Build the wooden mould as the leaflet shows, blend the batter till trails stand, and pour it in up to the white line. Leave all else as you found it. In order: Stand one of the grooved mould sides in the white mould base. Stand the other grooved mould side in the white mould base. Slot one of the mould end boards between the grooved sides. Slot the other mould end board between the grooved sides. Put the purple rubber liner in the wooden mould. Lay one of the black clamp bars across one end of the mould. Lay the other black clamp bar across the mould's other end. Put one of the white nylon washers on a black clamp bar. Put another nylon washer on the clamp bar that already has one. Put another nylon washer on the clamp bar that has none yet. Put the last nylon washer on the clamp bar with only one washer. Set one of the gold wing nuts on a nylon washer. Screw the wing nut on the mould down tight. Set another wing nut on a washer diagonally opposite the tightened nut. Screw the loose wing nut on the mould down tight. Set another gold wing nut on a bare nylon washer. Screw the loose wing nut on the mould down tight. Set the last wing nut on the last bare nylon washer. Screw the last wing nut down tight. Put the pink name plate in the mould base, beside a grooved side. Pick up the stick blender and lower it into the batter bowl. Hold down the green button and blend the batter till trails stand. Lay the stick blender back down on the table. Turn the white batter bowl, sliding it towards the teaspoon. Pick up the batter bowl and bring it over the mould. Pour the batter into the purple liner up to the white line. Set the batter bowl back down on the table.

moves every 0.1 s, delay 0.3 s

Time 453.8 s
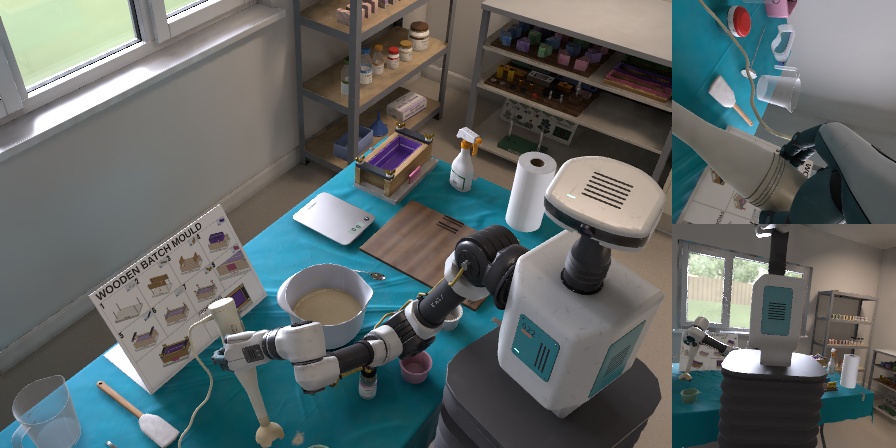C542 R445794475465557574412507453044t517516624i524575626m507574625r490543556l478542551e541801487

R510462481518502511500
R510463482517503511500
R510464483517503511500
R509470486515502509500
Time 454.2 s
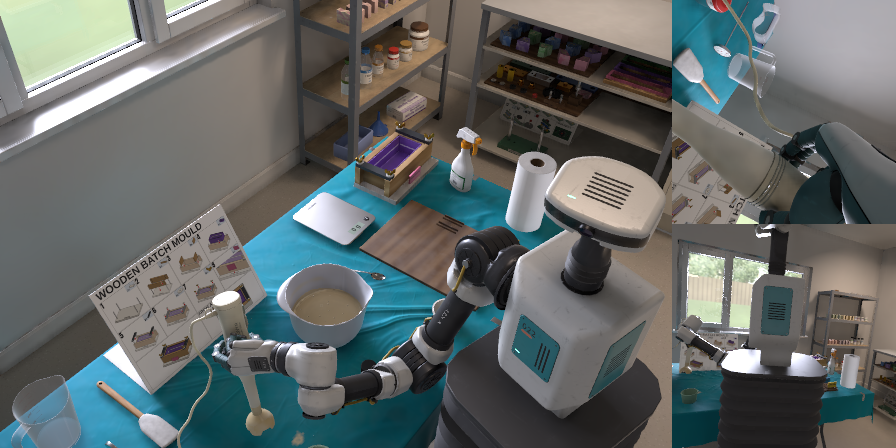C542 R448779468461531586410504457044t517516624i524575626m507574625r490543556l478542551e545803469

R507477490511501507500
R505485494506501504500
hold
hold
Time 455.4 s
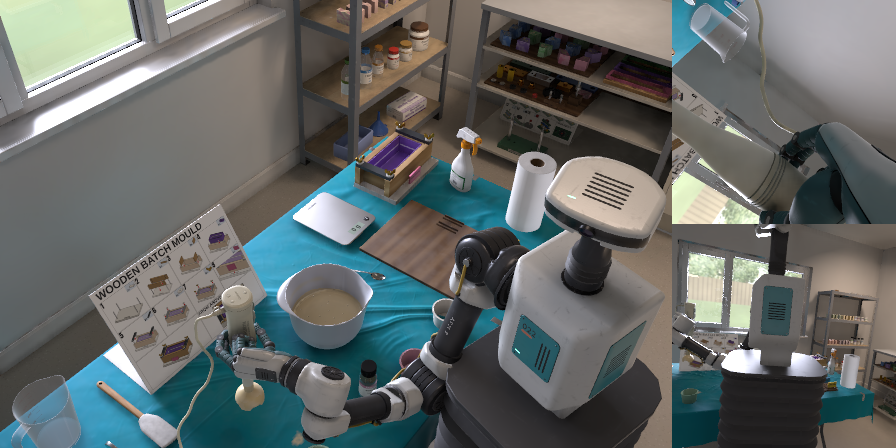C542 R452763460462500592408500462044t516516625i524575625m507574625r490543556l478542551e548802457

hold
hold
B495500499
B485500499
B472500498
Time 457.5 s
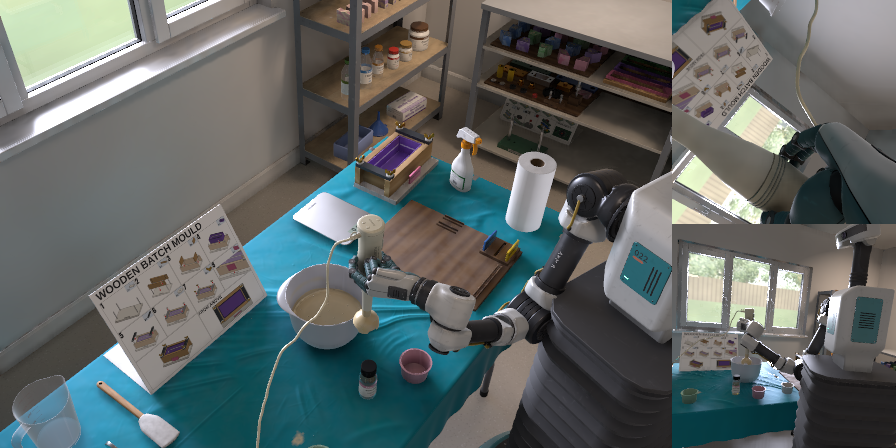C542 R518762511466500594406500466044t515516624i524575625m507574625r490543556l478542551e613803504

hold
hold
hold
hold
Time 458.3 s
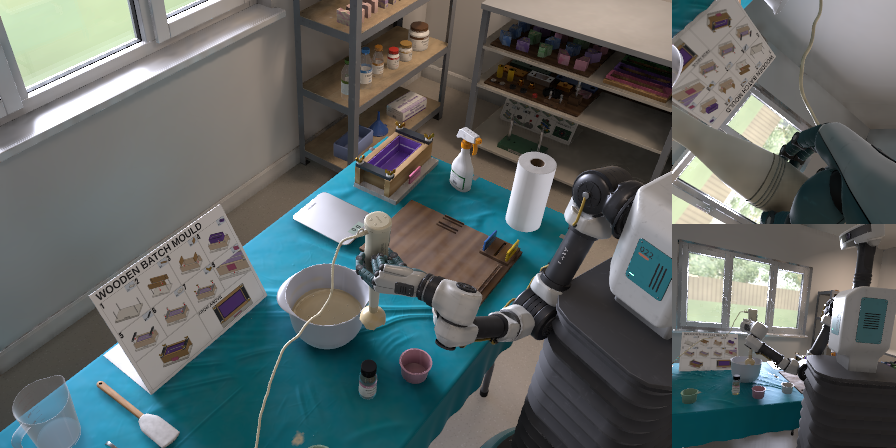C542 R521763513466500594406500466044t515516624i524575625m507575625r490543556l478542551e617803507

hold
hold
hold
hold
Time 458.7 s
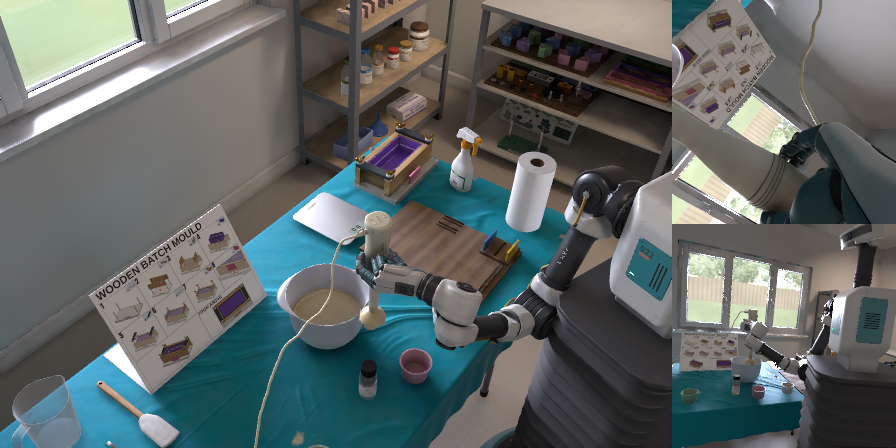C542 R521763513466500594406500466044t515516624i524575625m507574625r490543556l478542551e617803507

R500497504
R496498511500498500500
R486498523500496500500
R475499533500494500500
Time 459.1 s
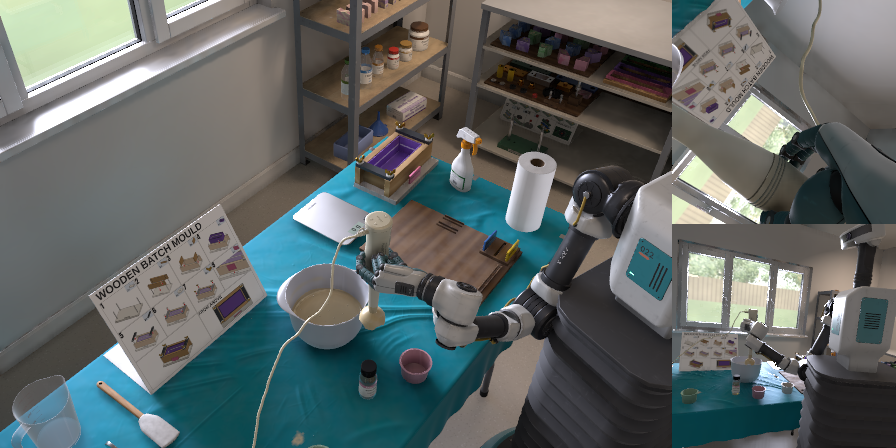C542 R521763514466500594406500466044t516516624i524575625m507574625r490543556l478542551e617803507

R465499540500493501500
R461499542500491500500
R461500541500491500500
R464502538500492500500
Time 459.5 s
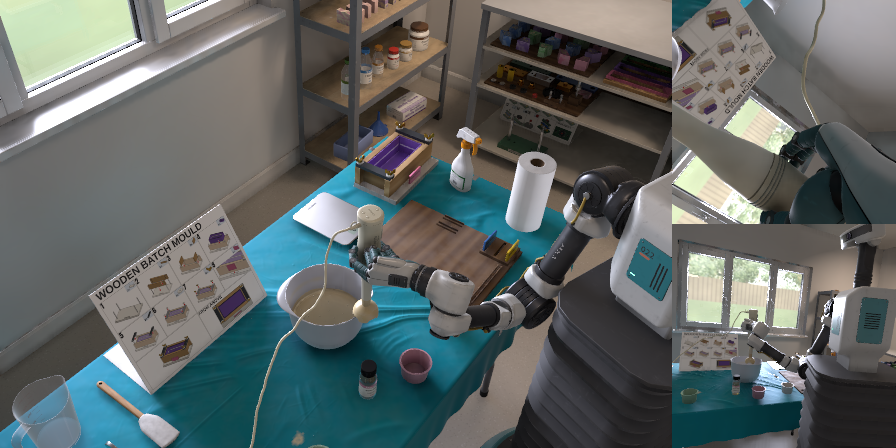C542 R517763519463500593407500463044t516516624i524575625m507574625r490543556l478542551e612803518

R472511528499494500500
R483521518499496500500
R493531508
R499533502500499501500
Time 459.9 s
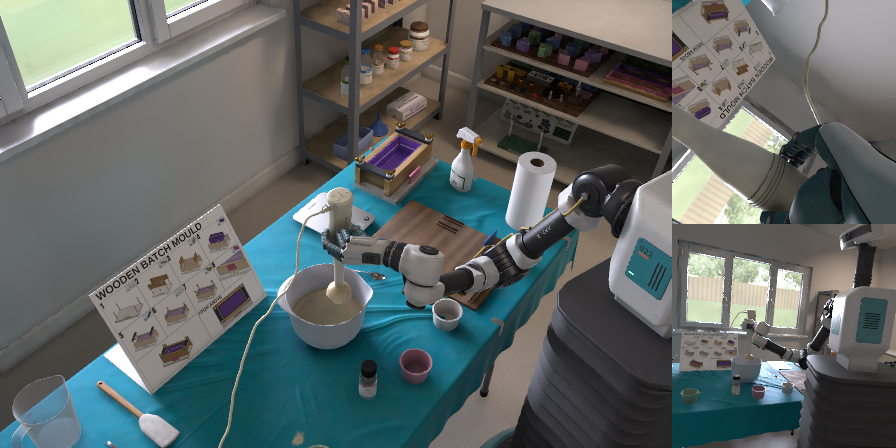C542 R499764537452500588412501452044t516516624i524575625m507574625r490543556l478542551e603796543

R501526499
R502517499
R502506500500500500500
R502501500
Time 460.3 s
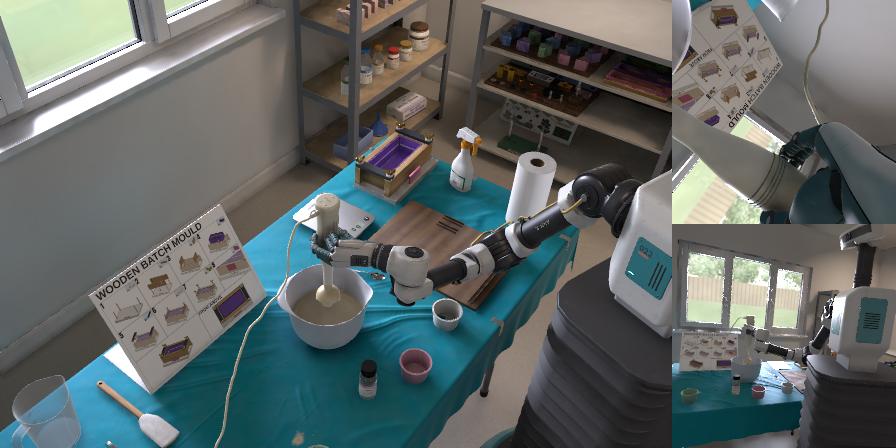C542 R494776542449500586414500449044t516516624i524575625m507574625r490543556l478542551e605795550

hold
hold
hold
hold
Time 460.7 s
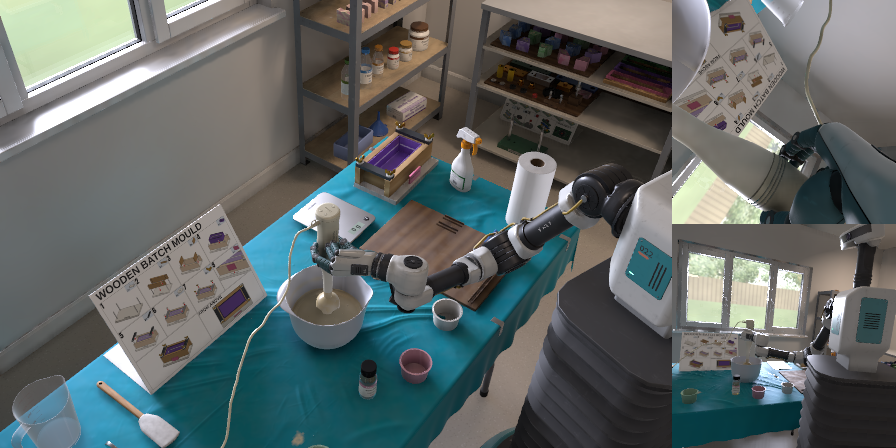C542 R494781542448500586414500448044t516516624i524575625m507574625r490543556l478542551e606796550

hold
hold
R501499500
R501503500499501500500
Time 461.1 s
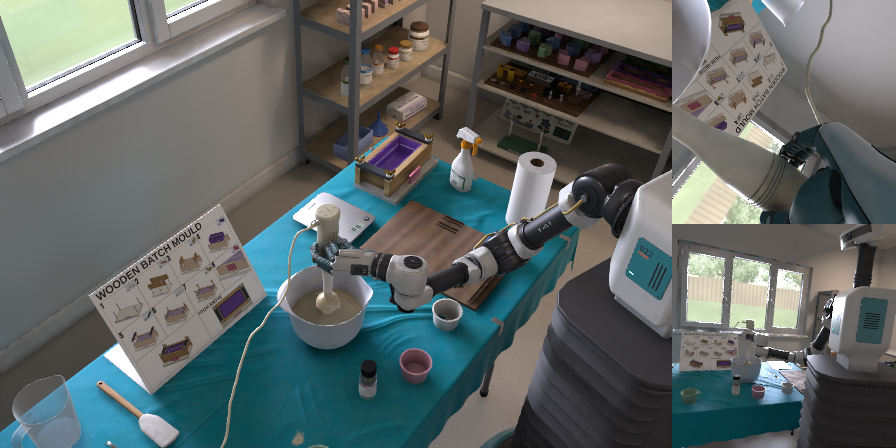C542 R494781542448500586414500448044t516516624i524575625m507574625r490543556l478542551e606796550

R500509499499502500500
R499514499498503500500
R499518499
R500519500499502500500
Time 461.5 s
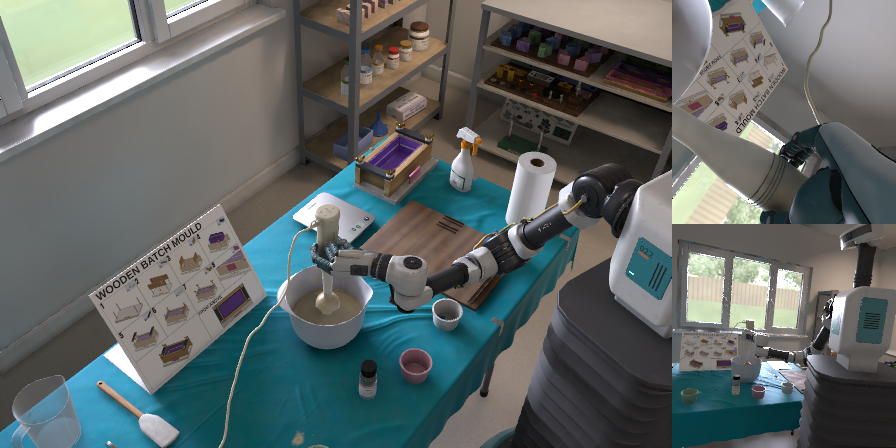C542 R494782542449500586414500449044t516516624i524575625m507574625r490543556l478542551e606796550

R501519500
R502519500
R502519499
R502518500
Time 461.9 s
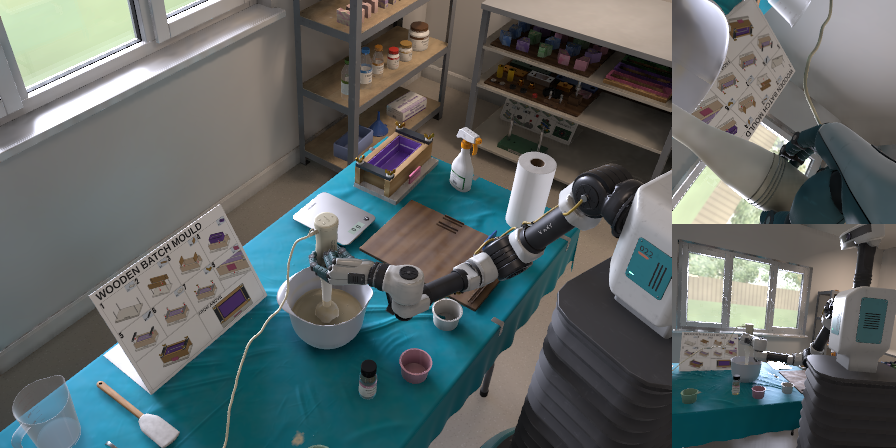C542 R493789542451502587413500451044t516516624i524575625m507574625r490543556l478542551e607797547

R501514500
R501511500
R501506499
R502502499t501529493i499485497m499486496
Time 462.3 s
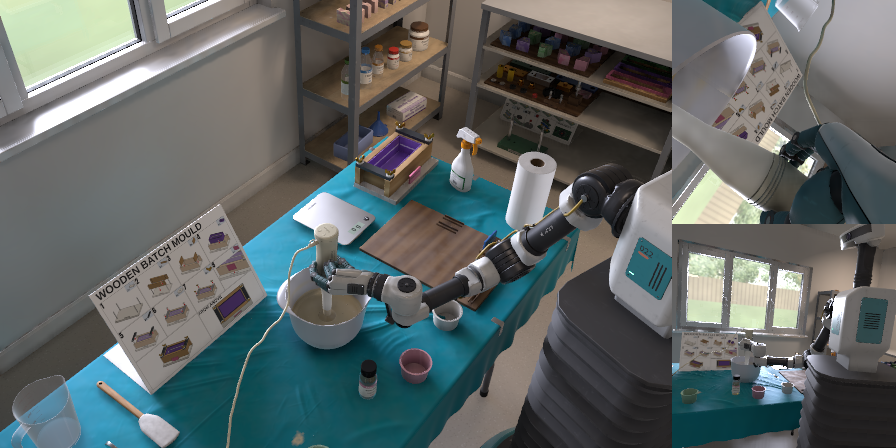C542 R493798542452502588412500452044t516516624i524575625m507574625r490543556l478542551e608798545

R502499500t500510499i500495499m499495499
R502499500t500499500i500501500m500501500
Rt500497500i500503500m500503500
Rt500496500i500505500m500505500
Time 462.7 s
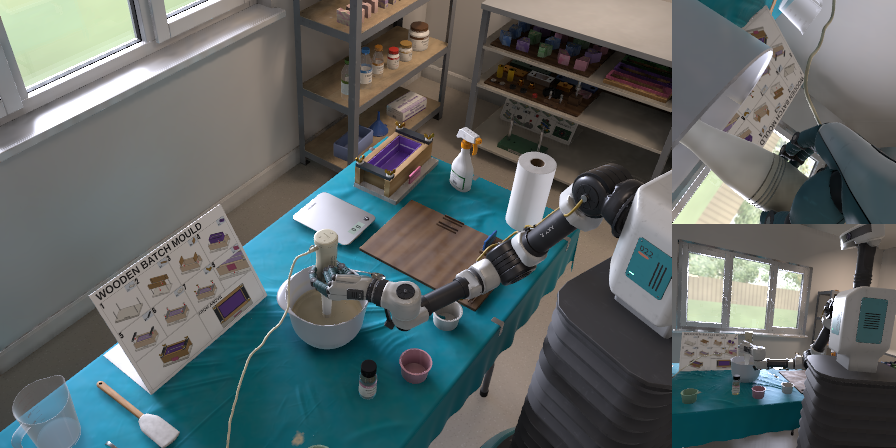C542 R493802542452502588412500452044t516516624i524575625m507575625r490543556l478542551e609798544

Rt500489500i499514500m500514500r500498503l501498504
Rt500491500i499510500m500510500r500498506l500499503
Rt500496500r500499504l501498506
Rr500500502l500499503
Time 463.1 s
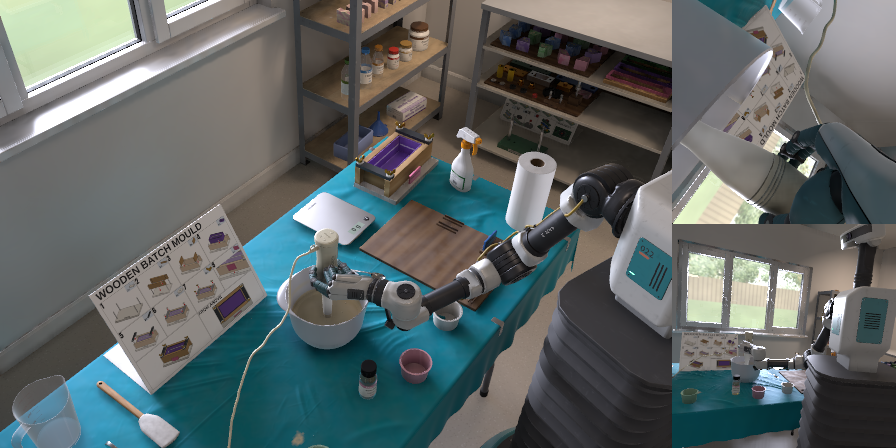C542 R493802542452502588412499452051t516512625i525578625m507578625r490543556l478542551e609798545

Rt500502500i500499500r500500502l500500503
Rl500500502
Rr500500502
Rr500500502
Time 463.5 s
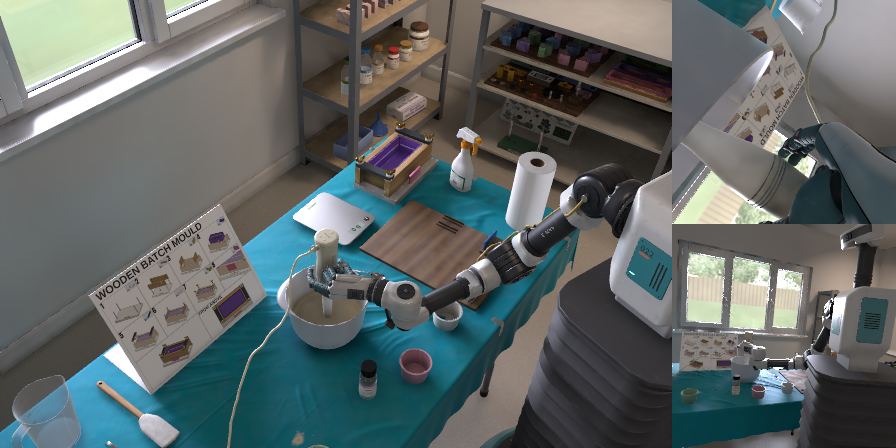C542 R493802542452502588412499452068t516505625i524588626m507588625r490541561l478540556e609798545

Rr500500502l501500501
Rr500500502
hold
Rr500499501l500499501
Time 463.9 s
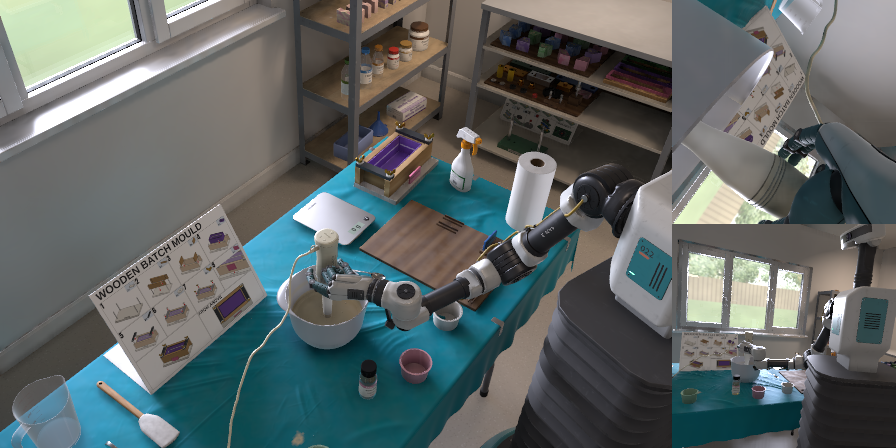C542 R493802542452502588412500452067t515506625i524587626m507588625r490541563l478540558e609798545

R500499499r500499501
hold
hold
hold
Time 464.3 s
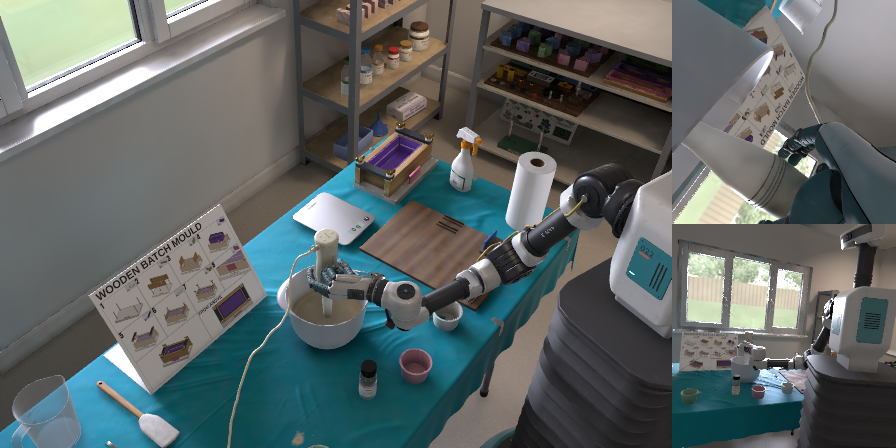C542 R493802542452502588412500452067t515506625i524587626m507588625r490541565l479539559e609798545

R502494499
R503488500500499500500
R503479501500497500500
R503473502501494500500
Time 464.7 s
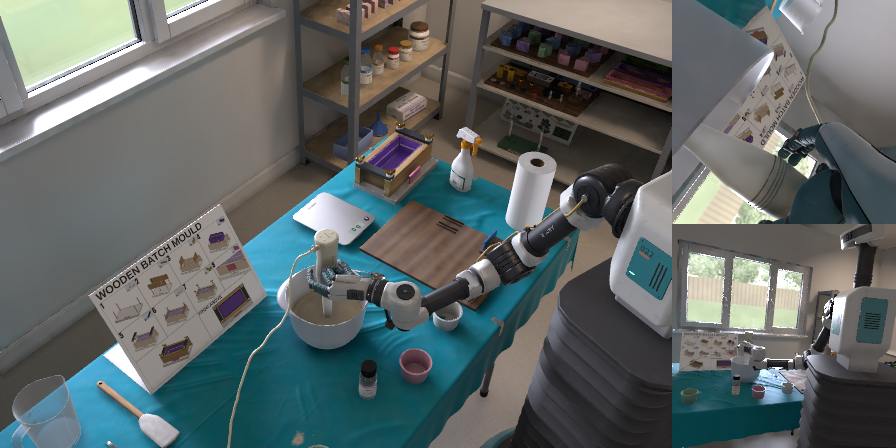C542 R493802542452502588412499452067t515506625i524587626m507588625r490540566l478539560e609798544

R503469502501490501500
R504469502502488501500
R503475501501490501500
R502483500501493501500
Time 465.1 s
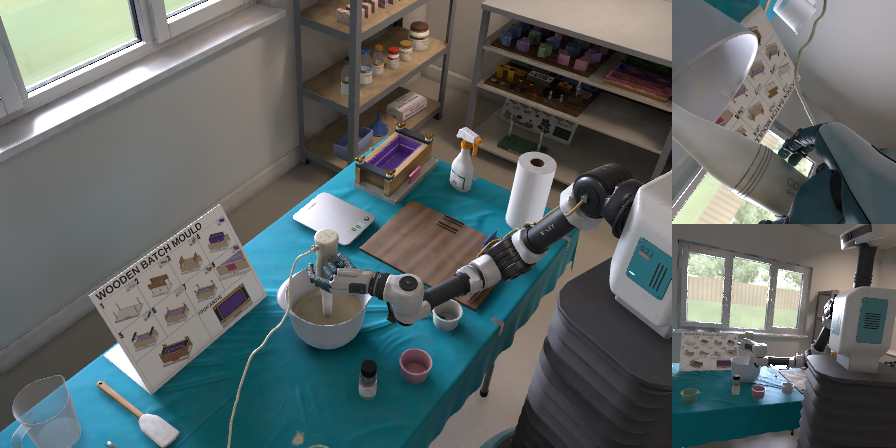C542 R494796542448502586414500448067t515506625i524587626m507588625r490540566l478539560e609797548

R501491499
hold
hold
hold
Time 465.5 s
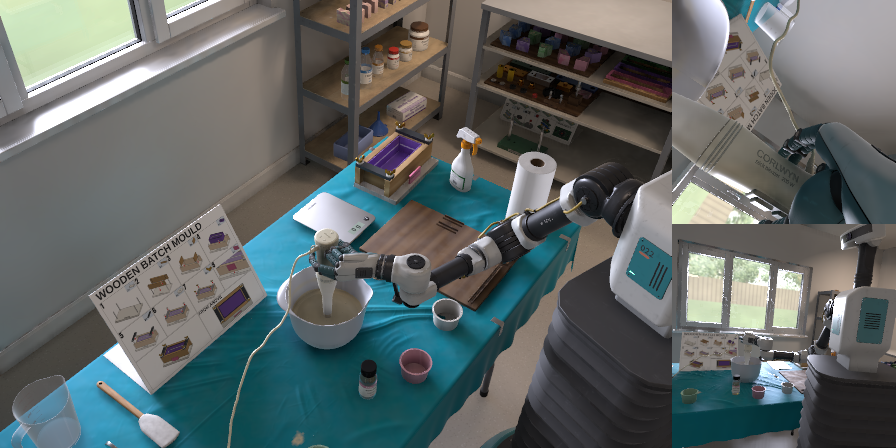C542 R494787543437500578422499437067t515506625i524587626m507588625r490540566l478539560e610793559

Rt500511500i500489500m500488500
hold
Rt499510500i500489500m500488500
Rt500498500i500499500m499499500
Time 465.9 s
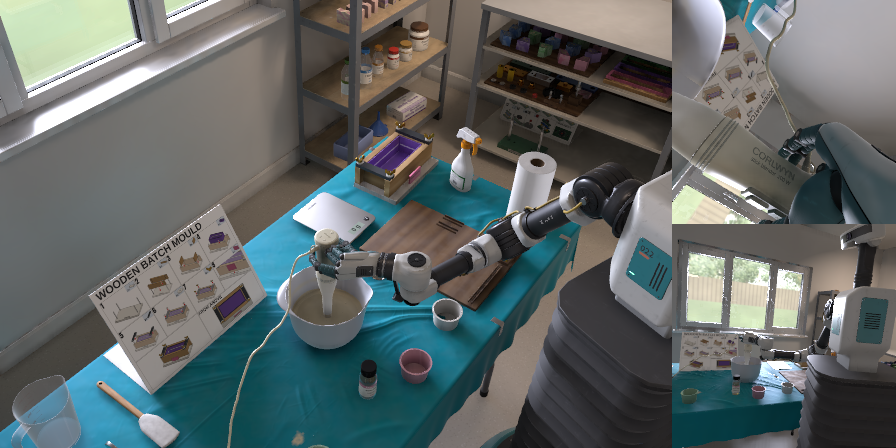C542 R494786543437500577423499437067t515506625i524587626m507588625r490540566l478539560e610793560

Rt500507499i499497499m499496498r500500499l501501499
Rt501517498i499493499m499492498r500500497l501500497
Rt501524496i499490498m500489497
Ri499490498m500489497r500500497l501500497
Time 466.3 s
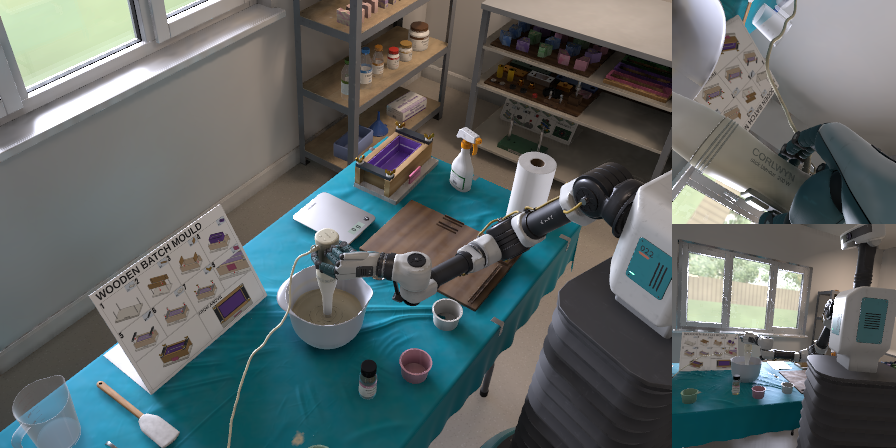C542 R494786543437500577423499437051t515512625i524578626m507579626r490540566l478539560e610793560

Rt502523495i499487498m500486497r500500497l501500497
hold
Rr500500497l500500498
Rr500501497l500500498
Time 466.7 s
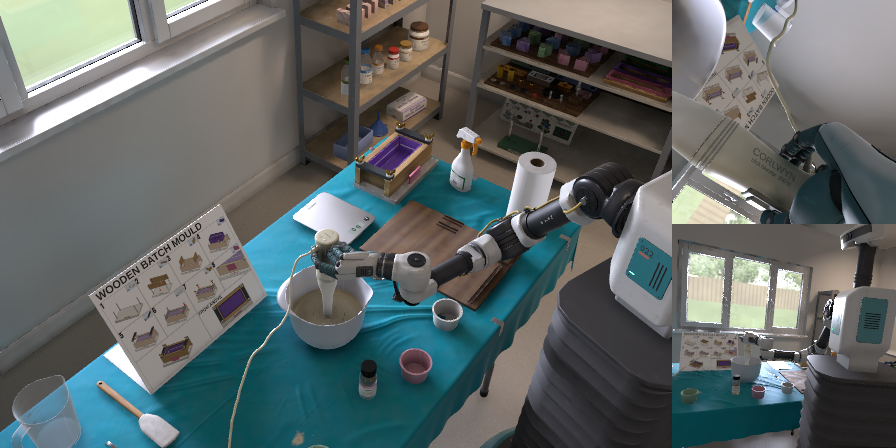C542 R494786543437500577423500437047t515515624i523577625m506578625r490540563l479539557e610793560

hold
Rr500501498l500501498
hold
hold
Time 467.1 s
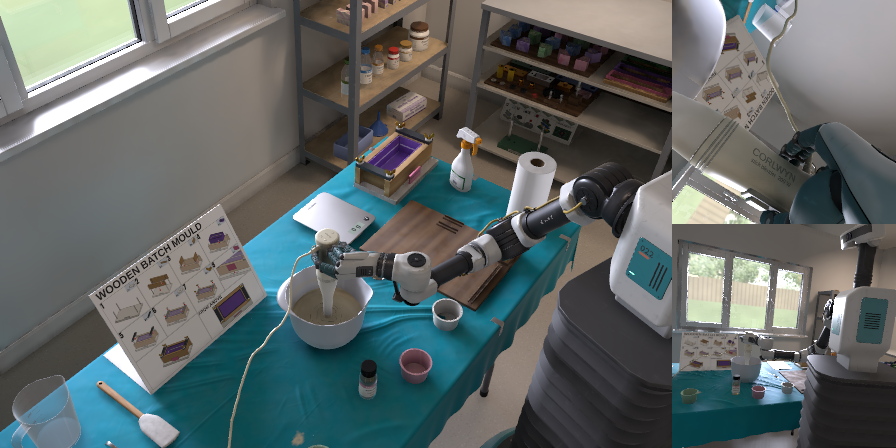C542 R494786543437500577423500437046t515515624i524576625m507577625r490540559l479539554e610793560

Rt501523496r500501499l500501499
hold
hold
Rt501524495r499501499l500501499
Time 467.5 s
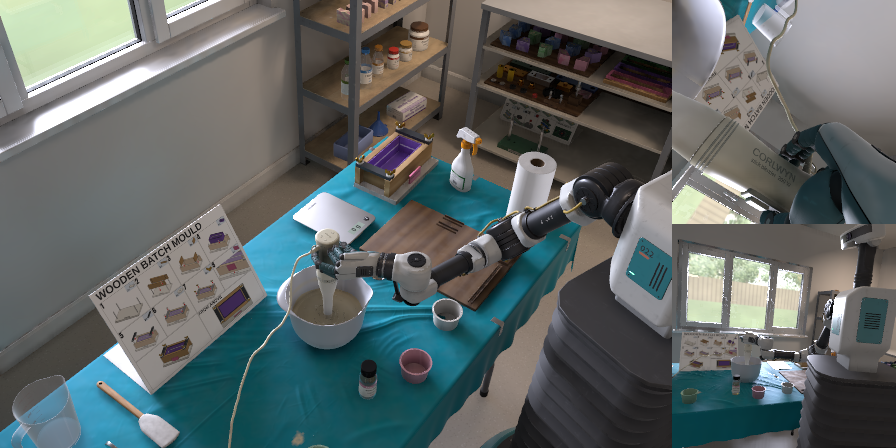C542 R494786543437500577423500437046t515515624i524576625m507577625r490541557l479540552e610793560

hold
hold
hold
hold
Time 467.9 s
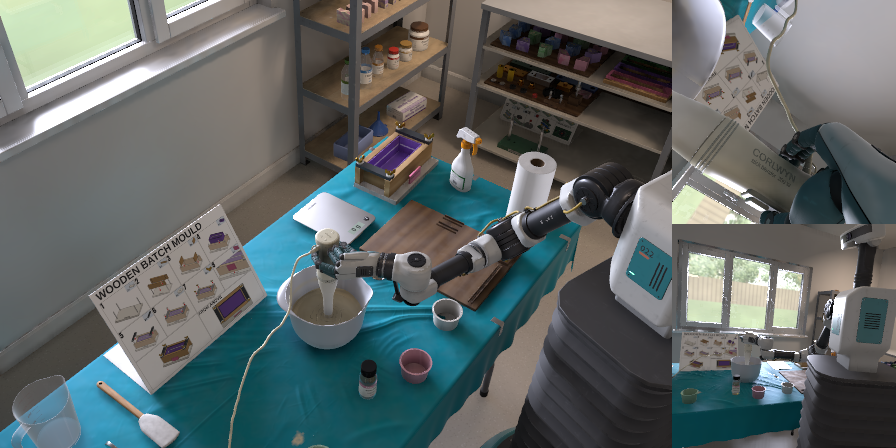C542 R494786543437500577423499437046t515515624i524576625m507577625r490542557l478541551e610793560

hold
hold
hold
hold
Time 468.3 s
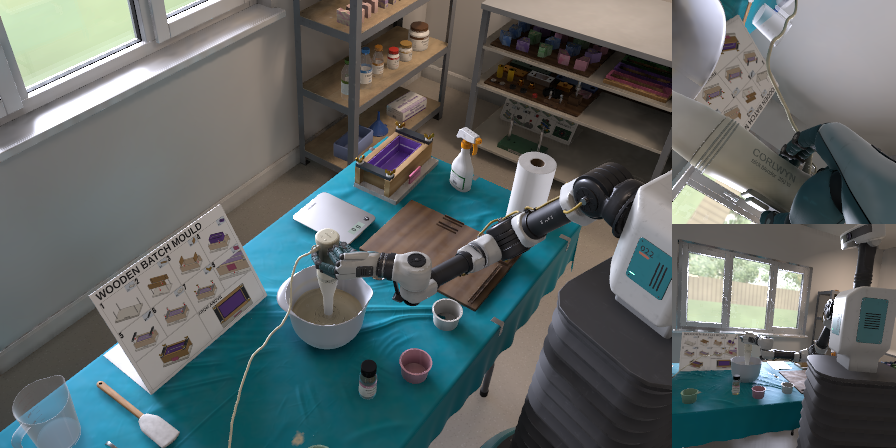C542 R494786543437500577423499437046t515515624i524576625m507577625r490542556l478542551e610793560

hold
hold
hold
hold
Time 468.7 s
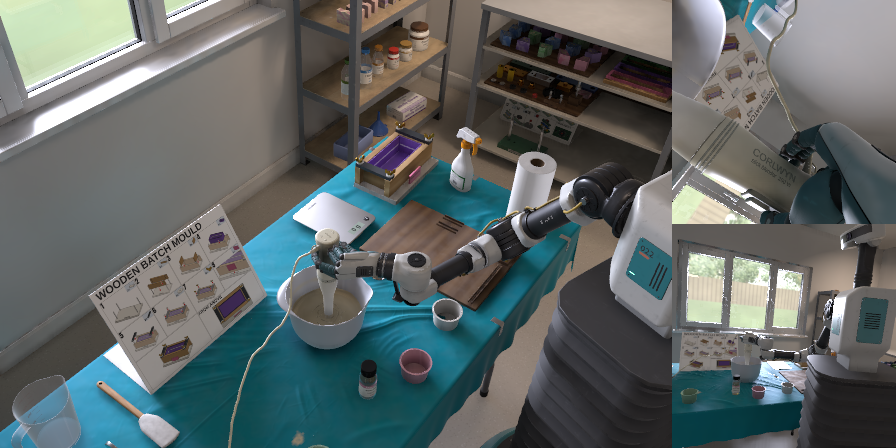C542 R494786543437500577423499437046t515515624i524576625m507577625r490542556l478542551e610793560

hold
hold
hold
hold
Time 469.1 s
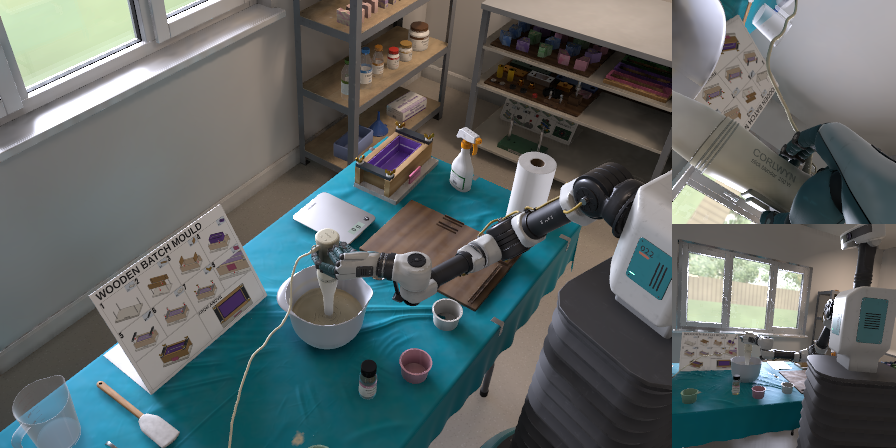C542 R494786543437500577423499437046t515515624i524576625m507577625r490542556l478542551e610793560

hold
hold
hold
hold
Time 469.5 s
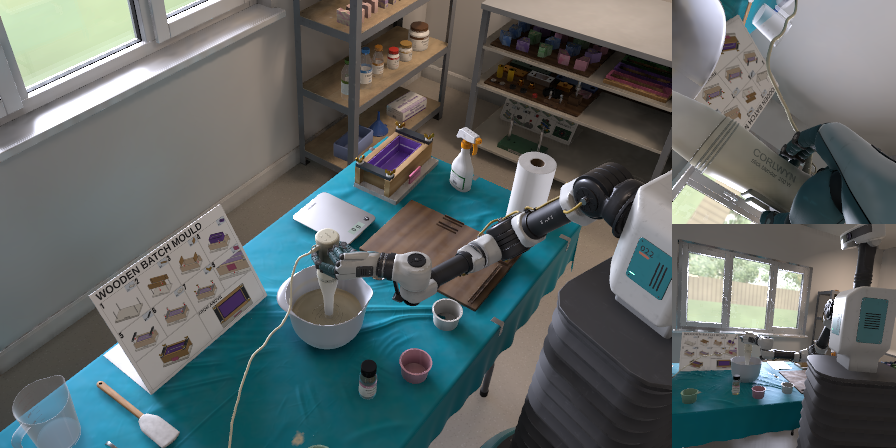C542 R494786543437500577423500437046t515515624i524576625m507577625r490542556l478542551e610793560

hold
hold
hold
hold
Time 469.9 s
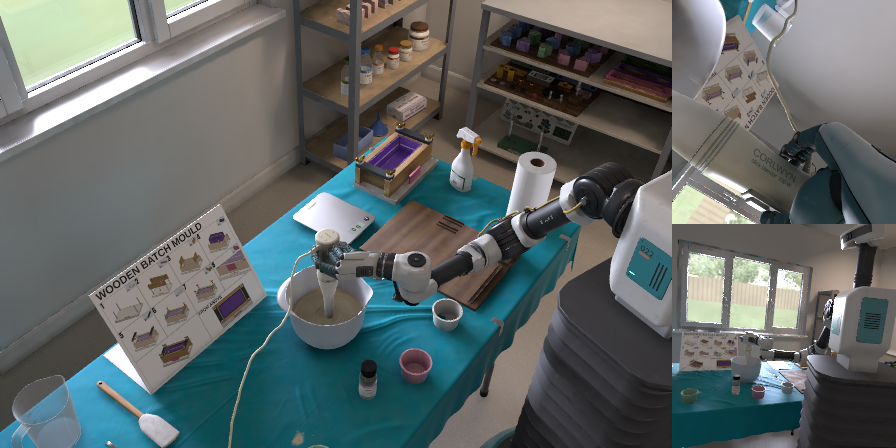C542 R494786543437500577423500437046t515515624i524576625m507577625r490542556l478542551e610793560

hold
hold
hold
hold
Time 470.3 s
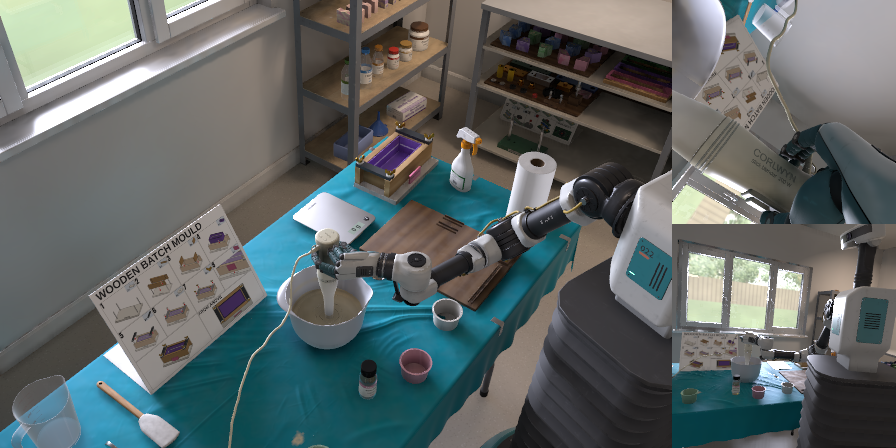C542 R494786543437500577423500437046t515515624i524576625m507577625r490542556l478542551e610793560

hold
hold
hold
hold
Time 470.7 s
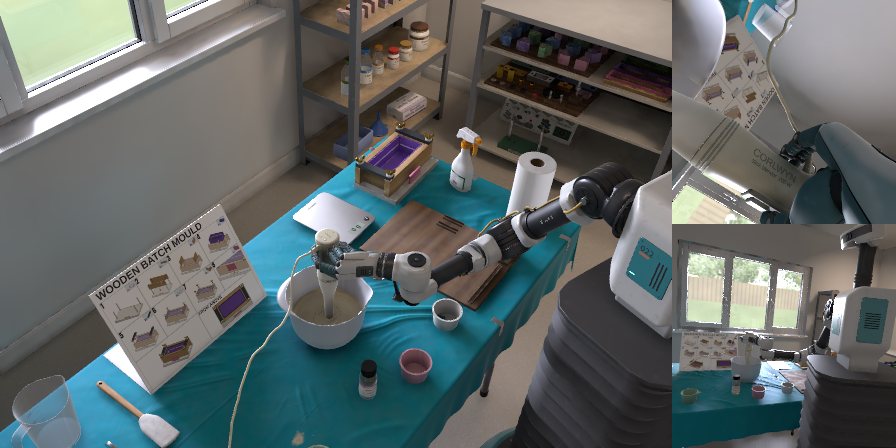C542 R494786543437500577423500437046t515515624i524576625m507577625r490542556l478542551e610793560

hold
hold
hold
hold
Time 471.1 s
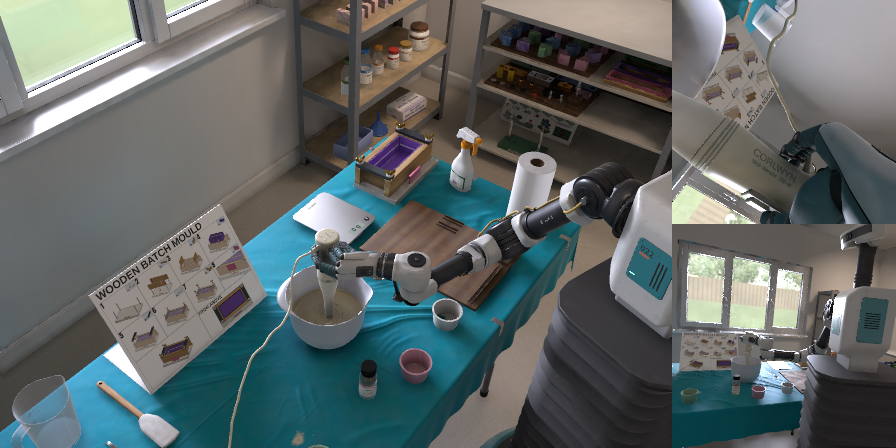C542 R494786543437500577423500437046t515515624i524576625m507577625r490542556l478542551e610793560

hold
hold
hold
hold
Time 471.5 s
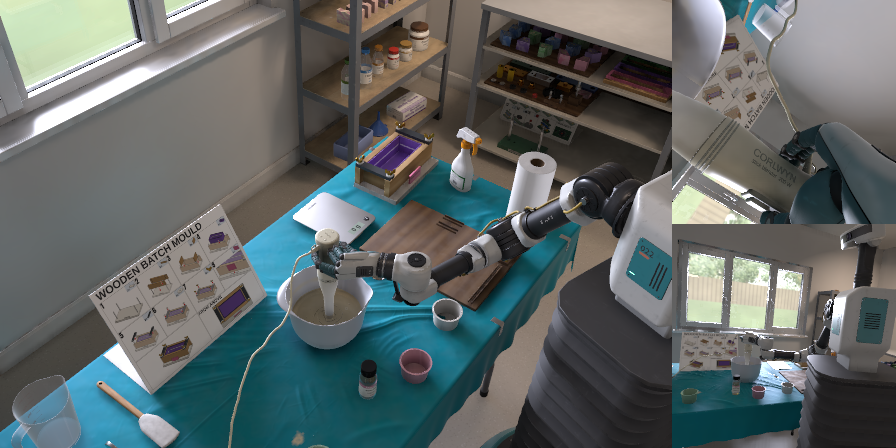C542 R494786543437500577423499437046t515515624i524576625m507577625r490542556l478542551e610793560

hold
hold
hold
hold
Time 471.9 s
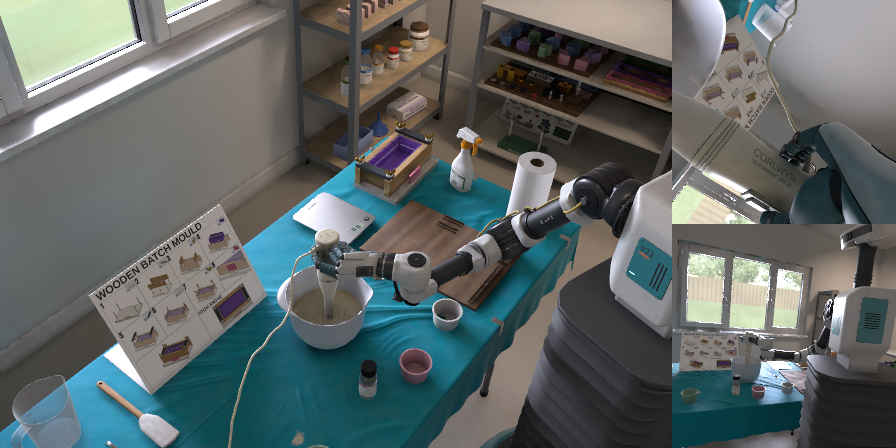C542 R494786543437500577423499437046t515515624i524576625m507577625r490542556l478542551e610793560

hold
hold
hold
hold
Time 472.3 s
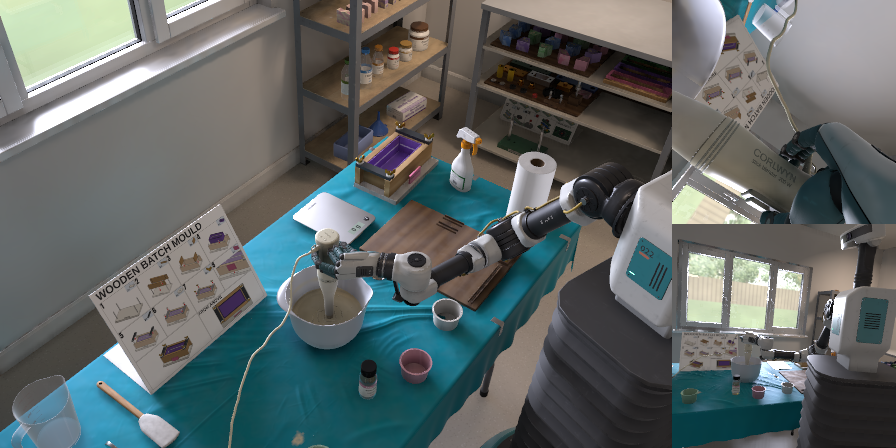C542 R494786543437500577423499437046t515515624i524576625m507577625r490542556l478542551e610793560

hold
hold
hold
hold
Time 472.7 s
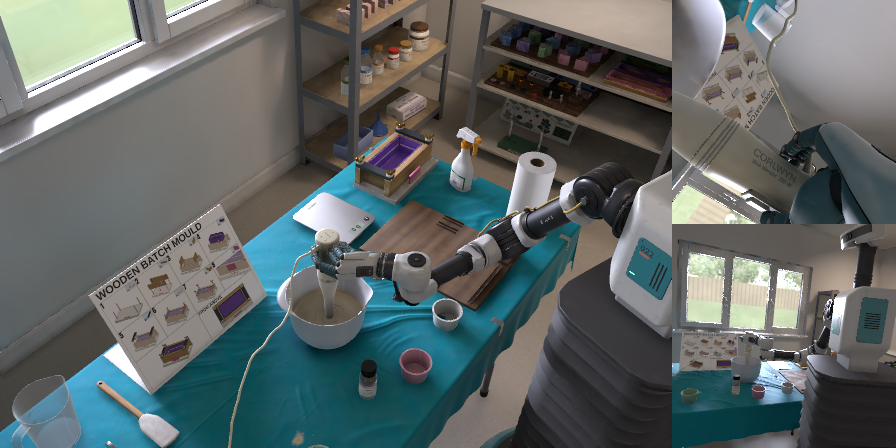C542 R494786543437500577423499437046t515515624i524576625m507577625r490542556l478542551e610793560

hold
hold
hold
hold
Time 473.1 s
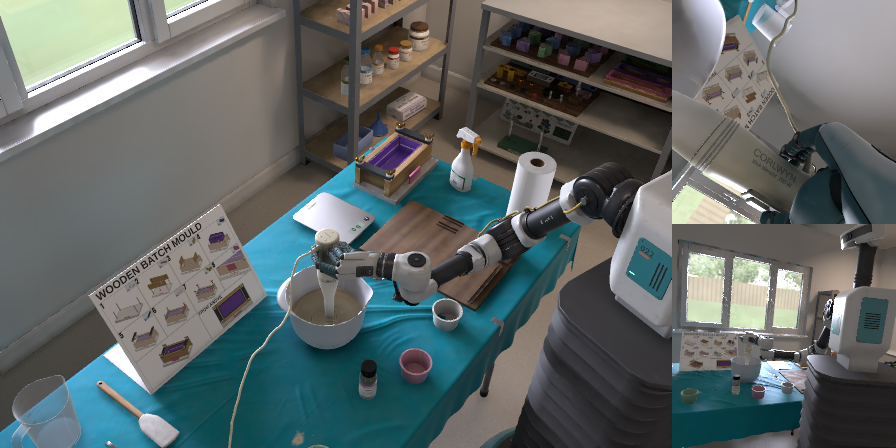C542 R494786543437500577423499437046t515515624i524576625m507577625r490542556l478542551e610793560

hold
hold
hold
hold
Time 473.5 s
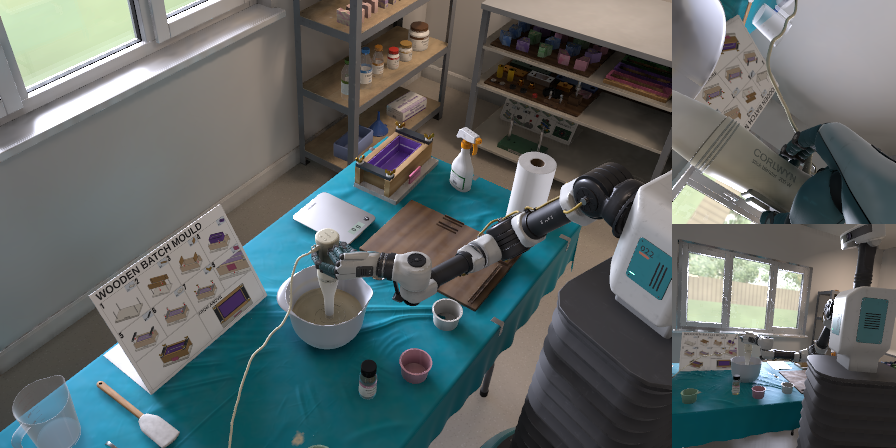C542 R494786543437500577423499437046t515515624i524576625m507577625r490542556l478542551e610793560

hold
hold
hold
hold
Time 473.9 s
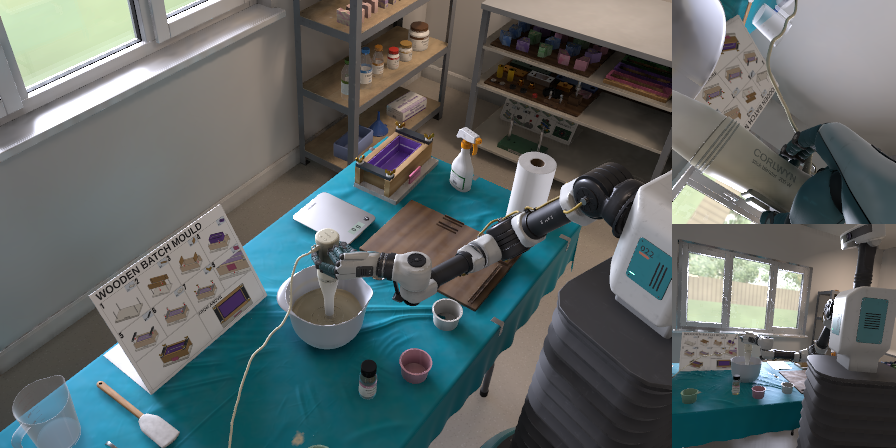C542 R494786543437500577423499437046t515515624i524576625m507577625r490542556l478542551e610793560

hold
hold
hold
hold
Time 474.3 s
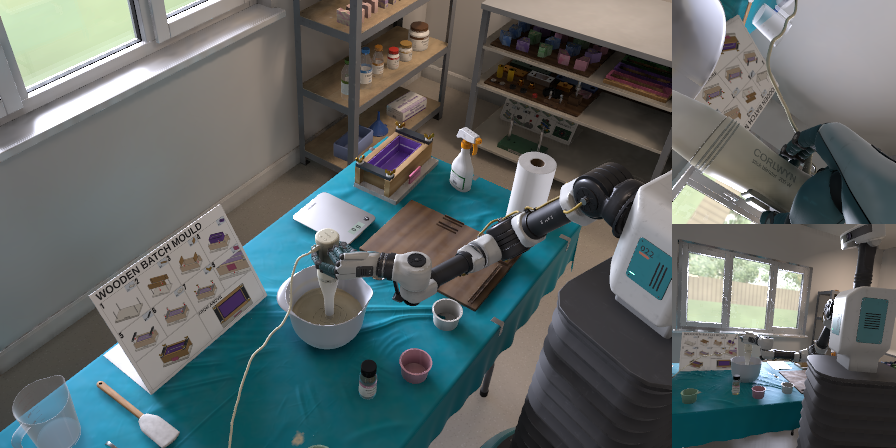C542 R494786543437500577423499437046t515515624i524576625m507577625r490542556l478542551e610793560

hold
hold
hold
hold
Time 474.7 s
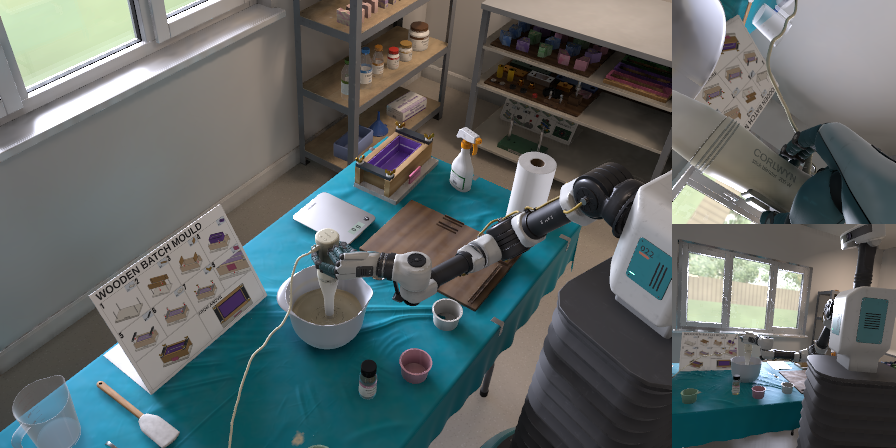C542 R494786543437500577423499437046t515515624i524576625m507577625r490542556l478542551e610793560

hold
hold
hold
hold
